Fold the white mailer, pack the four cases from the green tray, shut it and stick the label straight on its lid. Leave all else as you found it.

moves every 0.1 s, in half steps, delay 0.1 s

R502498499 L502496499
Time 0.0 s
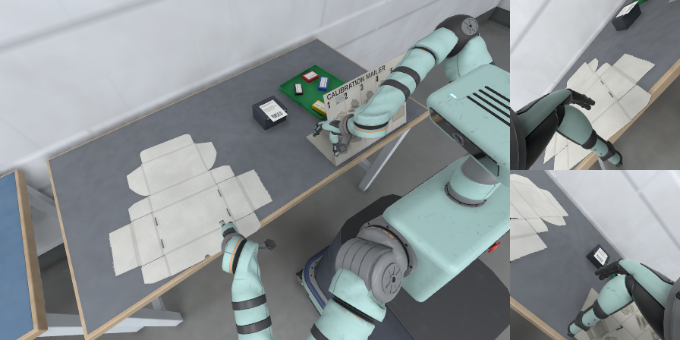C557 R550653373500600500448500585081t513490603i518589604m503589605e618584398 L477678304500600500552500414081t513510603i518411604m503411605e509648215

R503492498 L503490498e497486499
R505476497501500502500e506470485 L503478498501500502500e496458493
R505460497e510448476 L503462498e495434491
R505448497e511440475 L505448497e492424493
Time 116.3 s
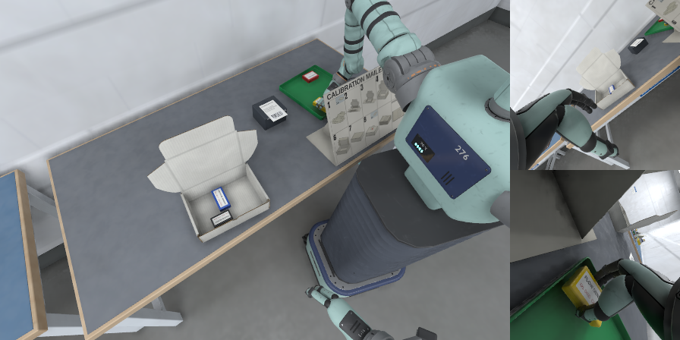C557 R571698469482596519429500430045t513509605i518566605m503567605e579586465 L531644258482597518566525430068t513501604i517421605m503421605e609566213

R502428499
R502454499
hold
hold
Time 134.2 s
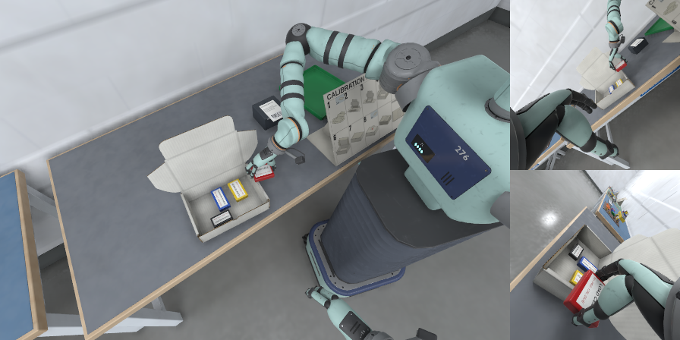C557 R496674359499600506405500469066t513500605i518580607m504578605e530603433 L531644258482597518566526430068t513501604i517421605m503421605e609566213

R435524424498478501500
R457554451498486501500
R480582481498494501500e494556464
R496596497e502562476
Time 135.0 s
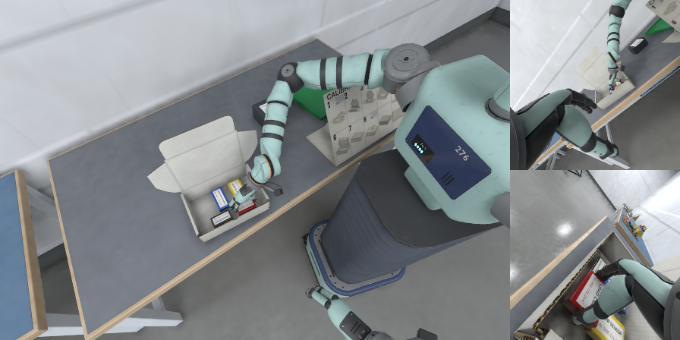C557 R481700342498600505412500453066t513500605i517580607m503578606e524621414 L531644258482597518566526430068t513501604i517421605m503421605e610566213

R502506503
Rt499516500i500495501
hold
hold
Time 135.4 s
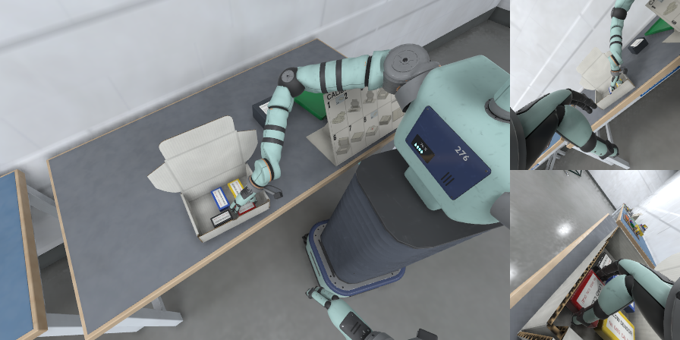C557 R482704343498600505412500453066t513501605i517581607m503578606e525624414 L531644258482597519566526430068t513501604i517421605m503421605e610566213

hold
hold
R502498503
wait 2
Rt499512501i500495501m500493500
Rt500504500i500498500m500497500
Rt500499500i500501500m500501500
Rt500499500m500501500
R501498502t500498501i500502500m500502500
Rt500498500i500501500m500502500
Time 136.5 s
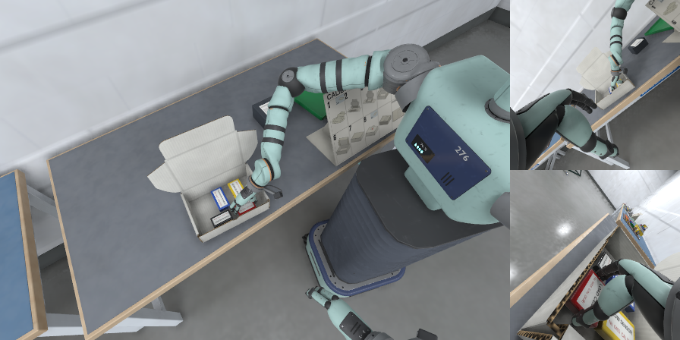C557 R482705343498600505411500453071t513498605i517583606m504580606e525624414 L531644258482597519566526430068t513501604i517421605m503421605e609566213

Rt500498500m500503500
hold
R501490502
R501456502
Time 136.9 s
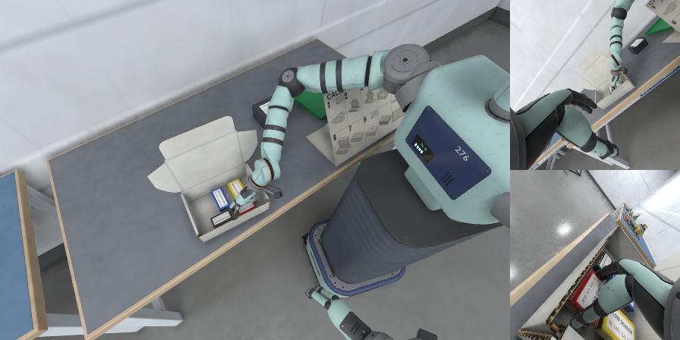C557 R482705343498600505411500454075t513496605i517584606m504583606e525624414 L531644258482597519566526430068t513501604i517421605m503421605e609566213

R503420501t500499500i500501500m500503500
R503406501t500498499i500503499
R504402503500498500500t500497499m500503499e494436517
R507400508497492499500i501501499e499434523
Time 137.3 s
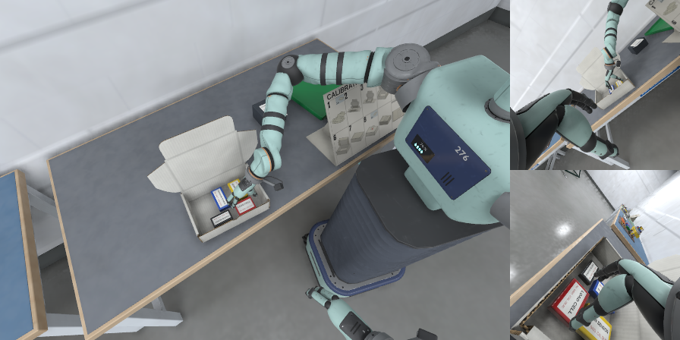C557 R482688343497600504412500453078t513494605i517585606m503585606e524616417 L531644258482597519566526430068t513501604i517421605m503421605e609566213

R510398513496484500500t500502500i501500500m500499500e509436536
R516398525491470505500t500505500i501498500m500495500e522434556
R522400536488460507500t500505500i500499499
R526402543487452505500i500500499m500495500
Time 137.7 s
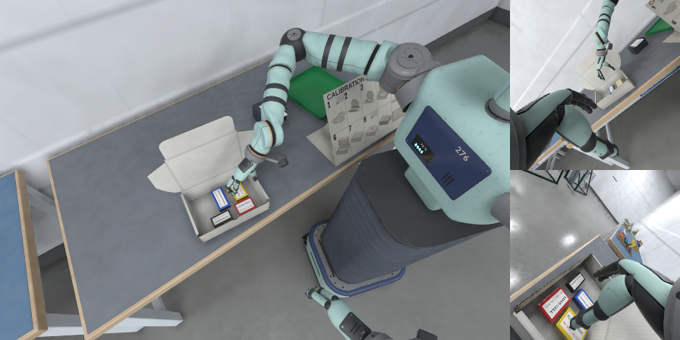C557 R484667347494600499421495439073t513497605i518581607m503583605e526601426 L531644258482597519566526430068t513501604i517421605m503421605e609566213

R528402546487448505500i500502499
R528402546485448506500i500503498
R527402544483448507500t500502500i500507498
R526402543483448507500t500509501i500503500m500498500
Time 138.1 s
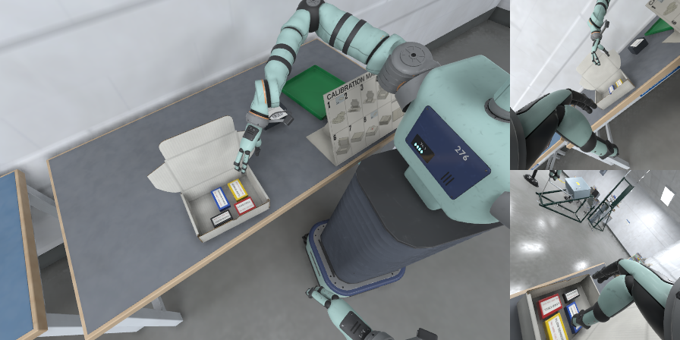C557 R490646356492599487449484415068t513499604i518579607m503580605e538588442 L531644258482597519566526430068t513501604i517421605m503421605e609566213

R524408539485452506500t499500500i500503498m500500499
R515440523488468502500t500498500m500501500
Ri500499499m500501500
R500494500i500498500
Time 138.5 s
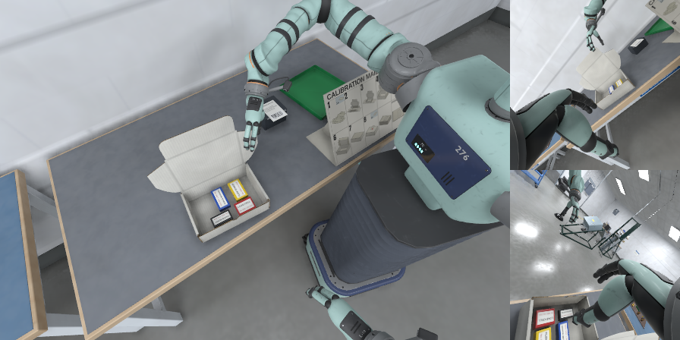C557 R494631362493597475475474407068t513500605i518582605m503580605e548585450 L531644258482597519566526430068t513501604i517421605m503421605e609566213

Ri500498500
hold
hold
hold
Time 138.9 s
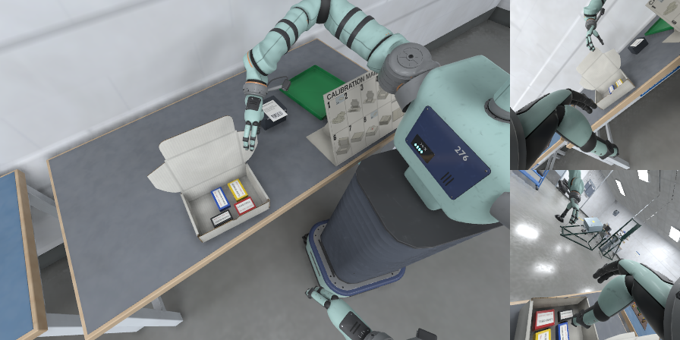C557 R494631362494597475475474407068t513499605i517580605m503580605e547586450 L531644258482597519566526430068t513501604i517421605m503421605e609566213

R505496502
hold
hold
hold
B501501498
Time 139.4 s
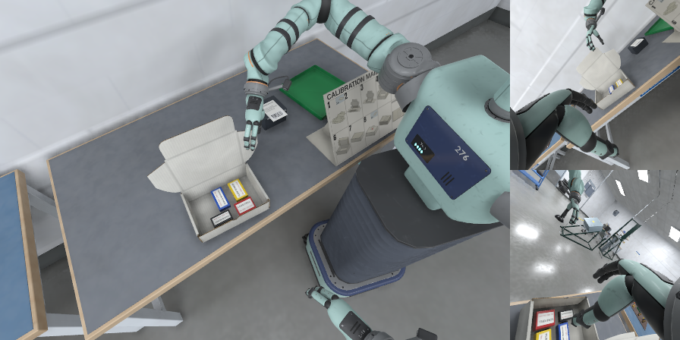C557 R494630362494597475475474407068t513499605i517580605m503580605e548586450 L531644258482597519566526430068t513501604i517421605m503421605e609566213

B502505493
B505510486
B508516478
R501498493 B511521470
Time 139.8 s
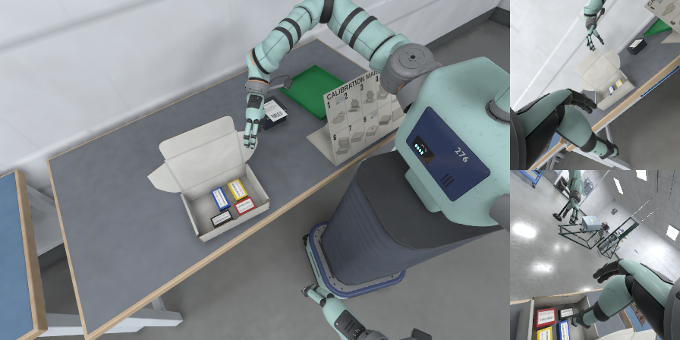C557 R494630363493596475472474408068t513499605i517580605m503580605e550586449 L528643259483597519564525428068t513501604i517421605m503421605e606566211

B514526463
B517531456
B519536450
B521539444
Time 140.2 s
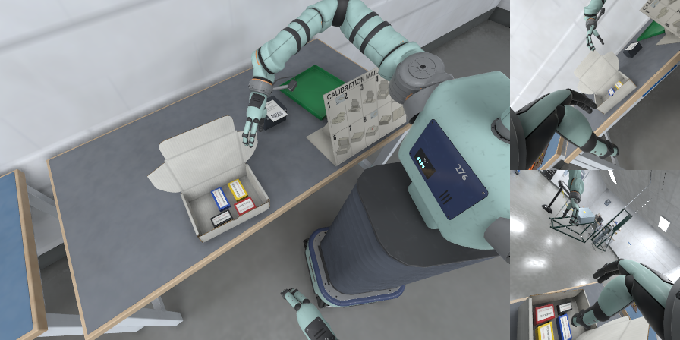C557 R495631365490597476461474412068t513499605i517580605m503580605e559586444 L515644256485597521555525420068t513501604i517421605m503421605e589566201

B524543438
B526546433
B528549429
B530552425
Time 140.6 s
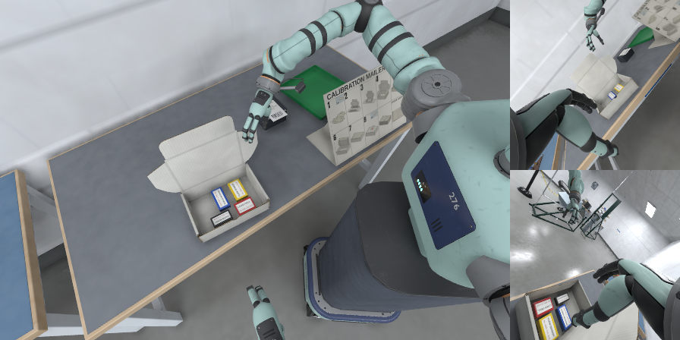C557 R496630368485597478445474421068t513499605i517580605m503580605e574586434 L496644258490597523538526411068t513501604i517421605m503421605e558566189

B531554422
B532555420
B533556418
B533556418
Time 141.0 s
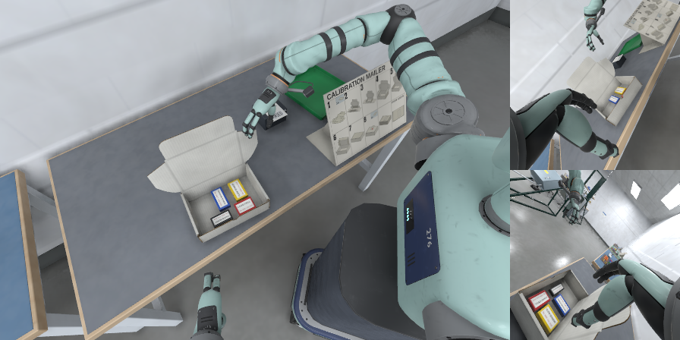C557 R498630371481597483428474436068t513499605i517580605m503580605e589586417 L471644264496597525516526405068t513501604i517421605m503421605e516566183

B532556418
B532556418
B532556420
B532554422
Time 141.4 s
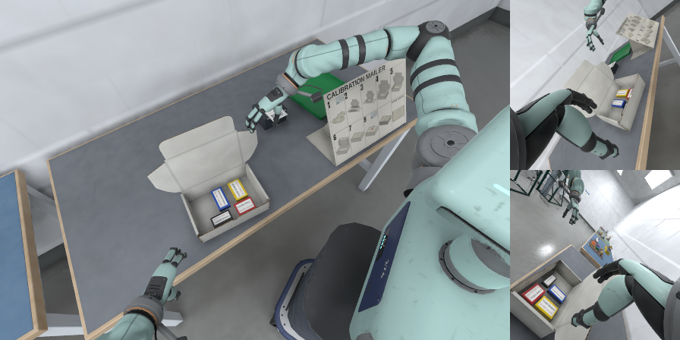C557 R501630374477597488414474456068t513499605i517580605m503580605e601586396 L448644277502597525492526404068t513501604i517421605m503421605e472566187

B530552425
B528550428
B527547432
B525543437
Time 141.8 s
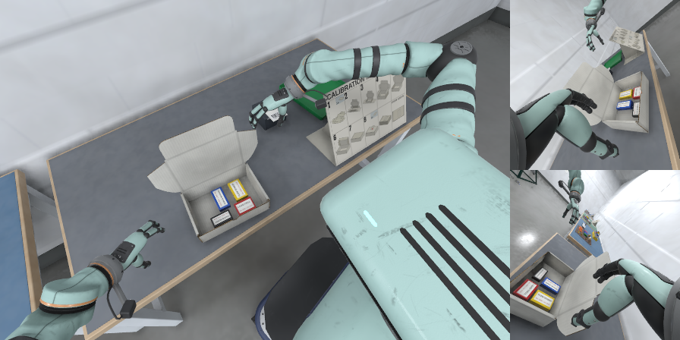C557 R503630375475597494406474477068t513499605i517580605m503580605e607586374 L430644293508597524470526408068t513501604i517421605m503421605e432566201

B522540443
B519536449
B517531455
B515527461
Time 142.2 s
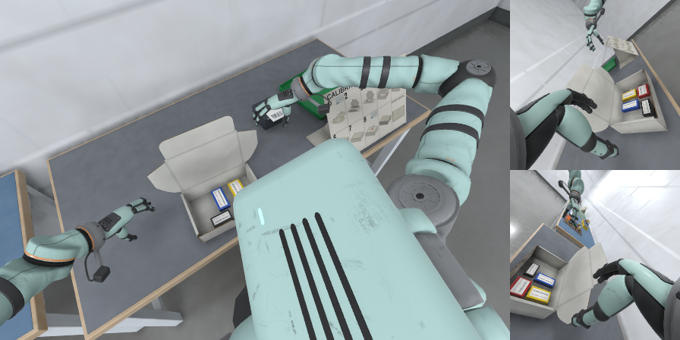C557 R506630376474597498404474493068t513499605i517580605m503580605e608586356 L420644308512597523455526414068t513501604i517421605m503421605e405566217

B512522468
B509517476
B506512484
B503506492
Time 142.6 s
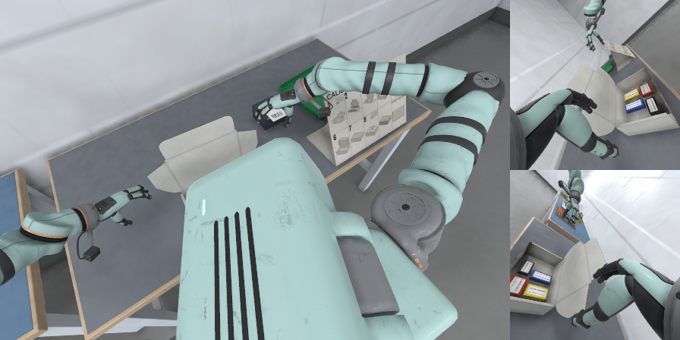C557 R507631377474597500403474502068t513499605i517580605m503580605e607586345 L415644317514597521447526419068t513501604i517421605m503421605e390566230

hold
hold
hold
hold
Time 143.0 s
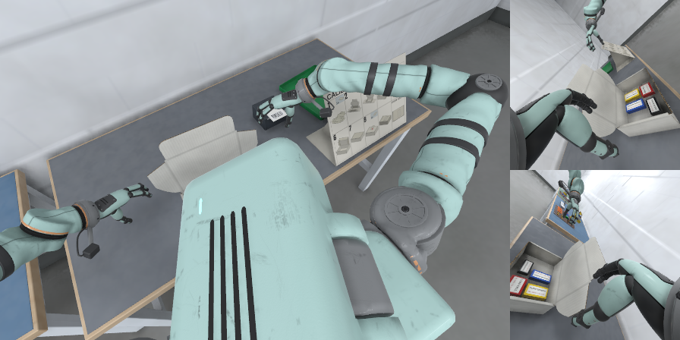C557 R508630377474597500404474503068t513499605i517580605m503580605e607586345 L416644317514597521447526419068t513501604i517421605m503421605e389566230

hold
hold
hold
hold
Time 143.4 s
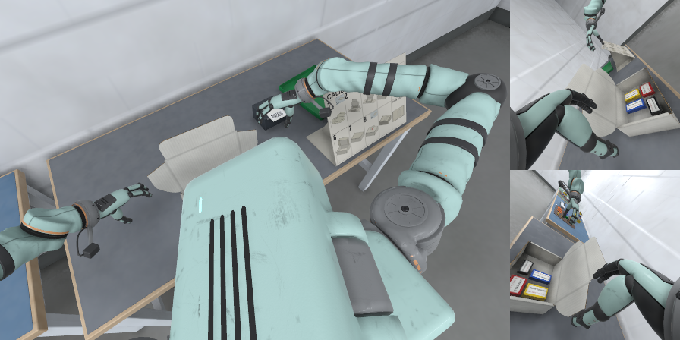C557 R508631377474597500403474503068t513499605i517580605m503580605e606586345 L416644317514597521447526419068t513501604i517421605m503421605e389566231

hold
hold
Le496508497
R499498498t500501500i500498500m500498500 Lt500498500i500502500m500502500
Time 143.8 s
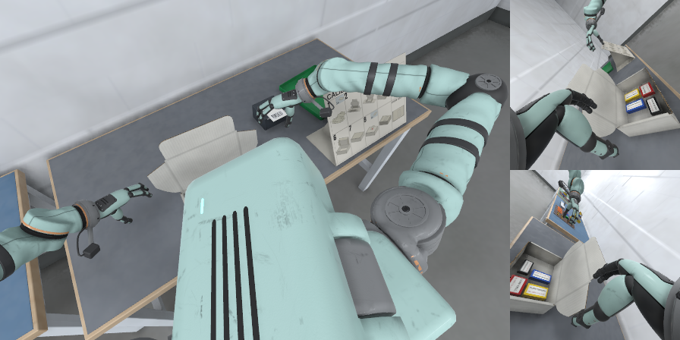C557 R508630377474597500403474503068t513499605i517580605m503580605e606586345 L416644317514597521447526419068t513501604i517421605m503421605e390566230

R491502500503490501500t500504500i500495500m500495500 L500504496514496497500t500495500i500505500m500505500
R482506505506476499500m500495500 L501512493531492494500t500495500i500505500m500505500
R480508505506472499500t500504500i500495500m500495500 L494516490537490496500t500495500i500505500m500505500
R481508504504476500500t500504500i500495500m500495500 L491514489530490497500t500495500i500505500m500505500
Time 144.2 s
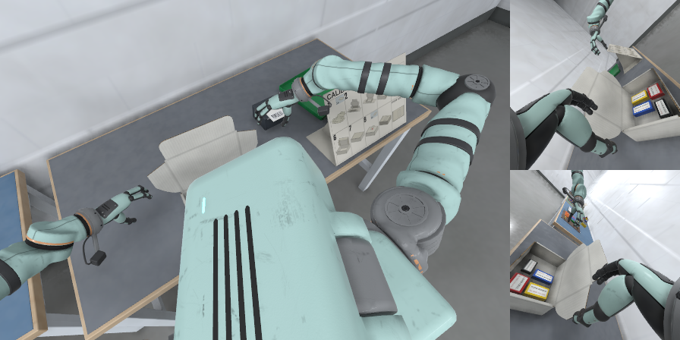C557 R506632378474597500404474491060t513503605i517575605m503575605e604588348 L416646317515592535451538422059t513497604i517425605m503425605e386575224

R484506504504480500500t500504500m500496500 L494510490526490497500t500498500i500502500m500501500
R489506504506480499500t500504500 L498510492526492497500m500501500
R489506504506480499500t500503500i500497500 L499510494527492499500t500497500i500502500m500501500
R487506505504480500500t500499500i500499500 L500512496529492498500t500490500i500507500m500504500
